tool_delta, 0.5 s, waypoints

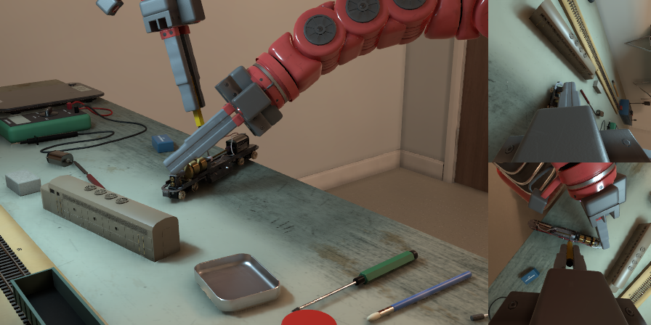R -72 184 801, 22 97 -14, -34 -6 -94, 10. L -91 240 711, -78 57 -27, -61 -78 11, 0. Camera 1140, -1 32 95, 100 3 0

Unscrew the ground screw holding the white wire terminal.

R503499500501497511491 L500498501501500500500
